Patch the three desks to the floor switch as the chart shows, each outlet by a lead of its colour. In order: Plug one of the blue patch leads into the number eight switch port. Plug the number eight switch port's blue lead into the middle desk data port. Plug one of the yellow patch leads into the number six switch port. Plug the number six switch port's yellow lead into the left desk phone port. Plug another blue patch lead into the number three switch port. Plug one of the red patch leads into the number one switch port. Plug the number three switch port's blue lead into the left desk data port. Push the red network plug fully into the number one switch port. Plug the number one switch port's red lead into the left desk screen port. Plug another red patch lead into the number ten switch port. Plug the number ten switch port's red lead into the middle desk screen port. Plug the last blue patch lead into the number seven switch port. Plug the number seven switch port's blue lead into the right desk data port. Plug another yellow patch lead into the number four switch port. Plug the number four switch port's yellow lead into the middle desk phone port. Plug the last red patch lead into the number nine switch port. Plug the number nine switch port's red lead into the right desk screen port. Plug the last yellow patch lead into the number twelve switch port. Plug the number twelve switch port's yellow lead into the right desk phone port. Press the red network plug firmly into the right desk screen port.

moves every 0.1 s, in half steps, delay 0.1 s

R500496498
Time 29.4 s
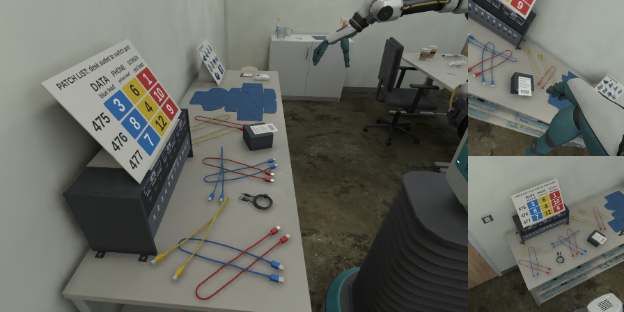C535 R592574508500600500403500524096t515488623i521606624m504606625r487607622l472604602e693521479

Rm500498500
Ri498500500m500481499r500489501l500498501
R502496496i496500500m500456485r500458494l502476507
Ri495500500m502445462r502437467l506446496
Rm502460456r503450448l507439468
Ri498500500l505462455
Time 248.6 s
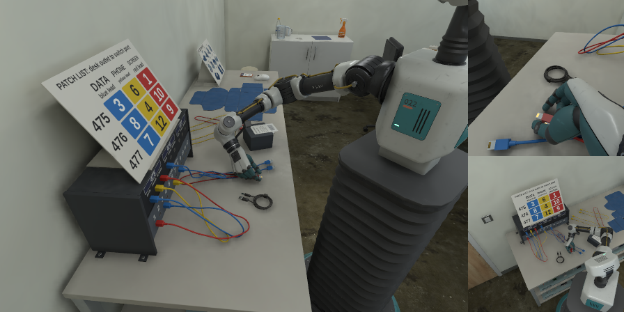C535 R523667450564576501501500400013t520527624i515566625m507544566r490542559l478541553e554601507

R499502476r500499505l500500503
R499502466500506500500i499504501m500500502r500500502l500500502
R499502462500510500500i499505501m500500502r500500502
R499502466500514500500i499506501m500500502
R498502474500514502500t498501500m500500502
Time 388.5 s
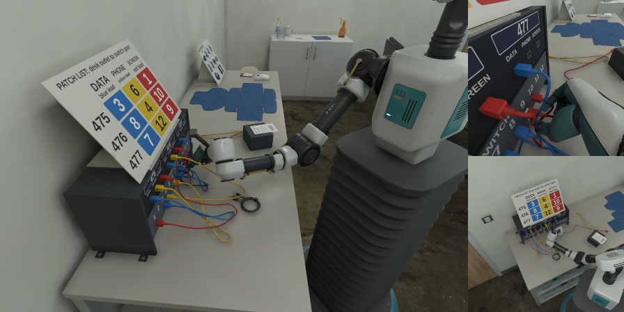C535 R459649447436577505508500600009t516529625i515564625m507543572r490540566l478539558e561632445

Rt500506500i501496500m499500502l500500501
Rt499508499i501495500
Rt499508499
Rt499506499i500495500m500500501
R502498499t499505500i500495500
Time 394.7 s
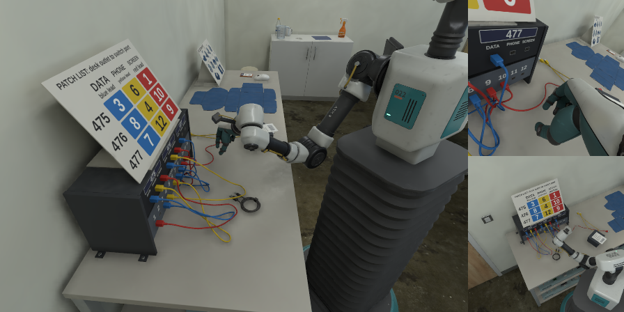C535 R486636452471596497464492593014t515526624i515567625m506543574r490540566l479539560e570639451

R502496508503486489500
R503494503502492493500
R502496501501496498500
hold
hold
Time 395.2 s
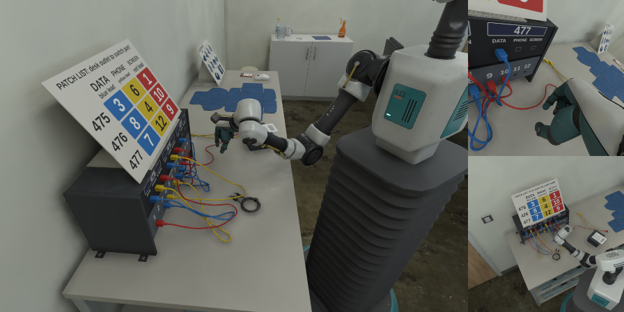C535 R486636454479598496455494589014t515526624i515567625m506543574r490540566l479539560e568638455

R504496499
hold
B499499502
B495495508
B490489517
B484484526
B479479533
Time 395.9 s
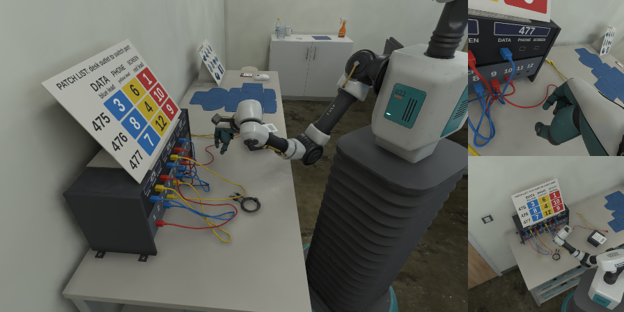C535 R486636452479598496452493588014t515526624i515567625m506543574r490540566l479539560e568638456

B475474540
B473471545
B470468550
B469466552
B468465553
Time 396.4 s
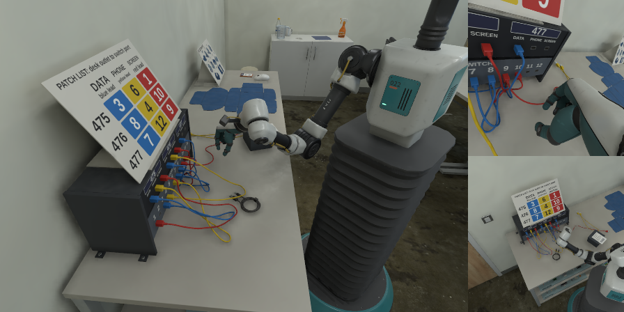C535 R488636449480598492439493579014t515526624i515567625m506543574r490540566l479539560e568638465

R502496500 B468466553
B469467551
B471469548
B474473542
B478477536
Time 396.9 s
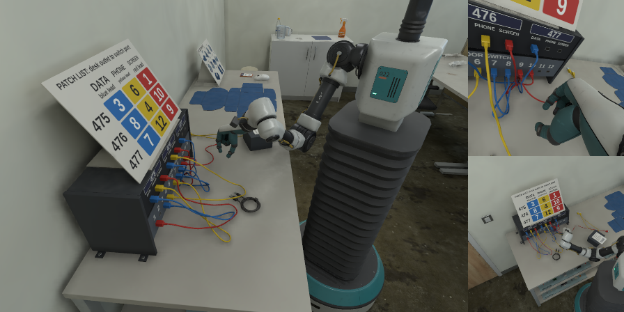C535 R491635445481598488425494566014t515526624i515567625m506543574r490540566l479539560e566638476

B483481529
B488486521
B493493512
hold
hold
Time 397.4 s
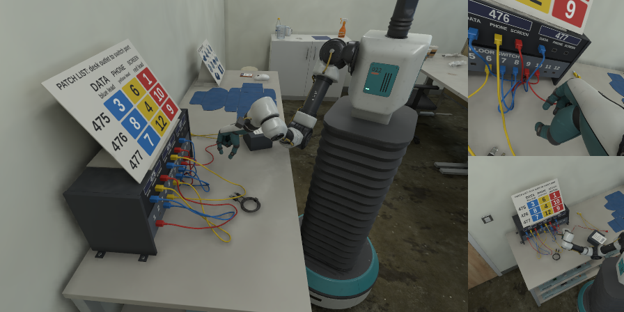C535 R492635444483598487420494559014t515526624i515567625m506543574r490540566l479539560e565638481

hold
hold
hold
hold
hold
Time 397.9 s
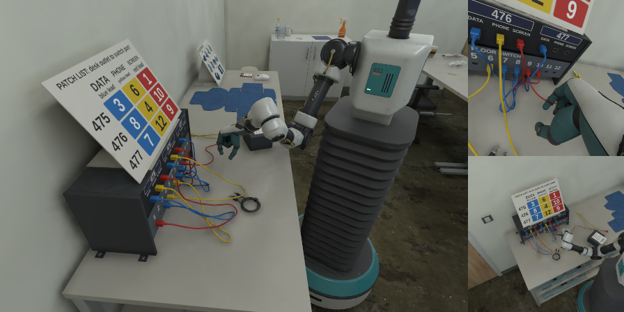C535 R492636443483598487420494559014t515526624i515567625m506543574r490540566l479539560e565638481

hold
hold
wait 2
R502488500e497492504
R502472500e497476504
R504454501e498458502
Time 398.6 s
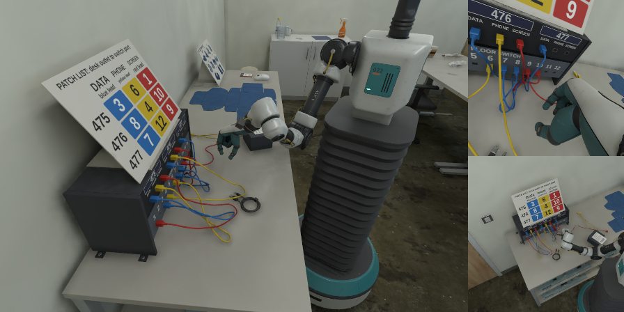C535 R492635443483598487420494559014t515526624i515567625m506543574r490540566l479539560e565638481

R504444501e498450502
R504444501e498450502
R502452500e499452504
R502456500e499454506
R502462500e503458507
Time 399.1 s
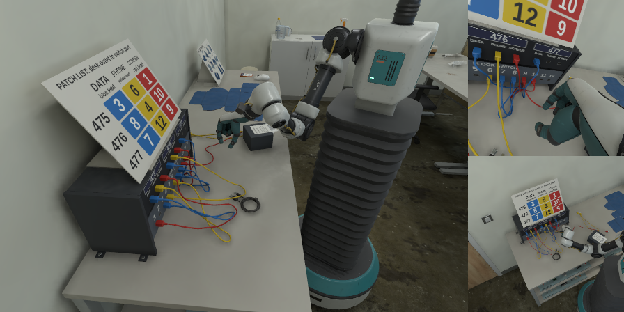C535 R492623443482598487420494559014t515526624i515567625m506543574r490540566l479539560e564626480

R504474501e504466509
hold
hold
hold
hold
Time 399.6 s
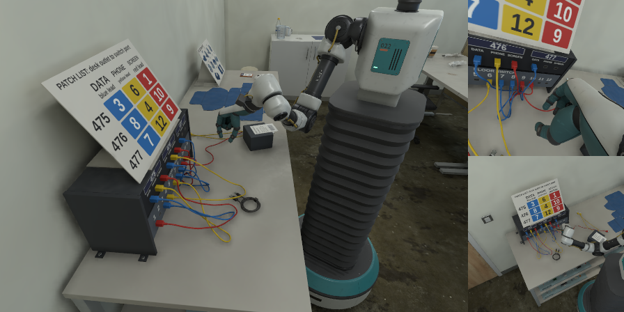C535 R492618443483598487420494559014t515526624i515567625m506543574r490540566l479539560e566619481

hold
R503502507501492496500
R503510515503484493500
R506518524506476489500
R507522528507470485500
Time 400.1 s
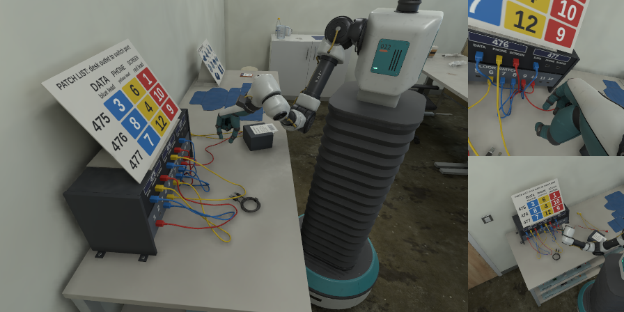C535 R492619444486598487417495555014t515526624i515567625m506543574r490540566l479539560e565620484

R508526530509466483500
R510526531509466483500
R513526529509466483500
R513524529507468483500
R513524529507468483500
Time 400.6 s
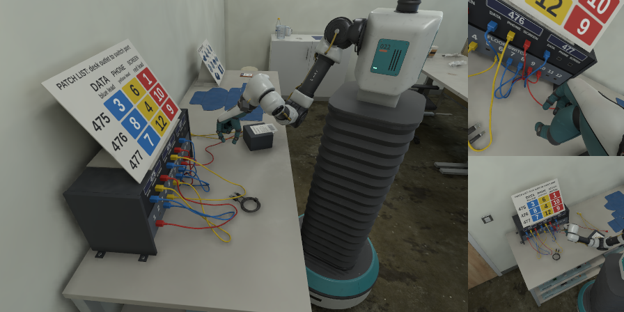C535 R495627452503600493404504529014t515526624i515567625m506543574r490540566l479539560e560622499

R513524529509466483500
R513522527509466483500
R515522527510468482500
R517524528510468482500
R515524527508468481500
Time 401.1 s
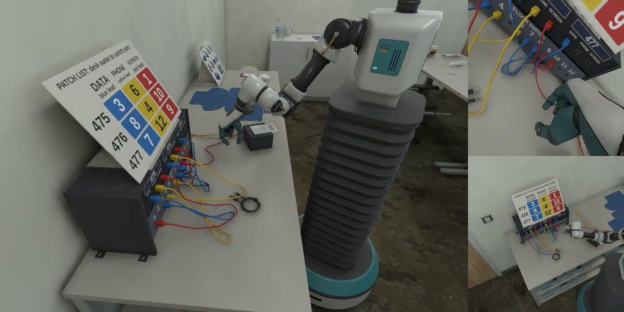C535 R498634460518598504402518501014t515526624i515567625m506543574r490540566l479539560e554619517

R515524527508468481500
R515522527508468481500
R515524527506466481500
R515522529506468481500
R514522531506468481500
